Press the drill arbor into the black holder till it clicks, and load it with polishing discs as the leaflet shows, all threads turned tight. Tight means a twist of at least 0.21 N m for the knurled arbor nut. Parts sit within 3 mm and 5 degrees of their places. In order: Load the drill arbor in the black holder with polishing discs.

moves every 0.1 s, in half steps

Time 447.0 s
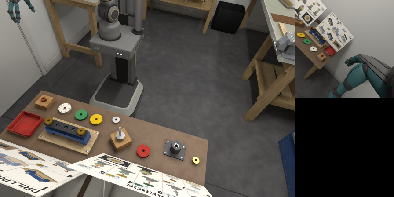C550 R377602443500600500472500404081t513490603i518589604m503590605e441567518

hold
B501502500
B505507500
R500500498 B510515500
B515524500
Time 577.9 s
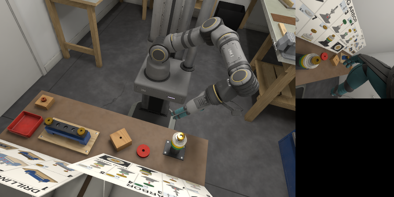C550 R543628344480590540411500455069t512498604i520580605m506580605e573590417

done
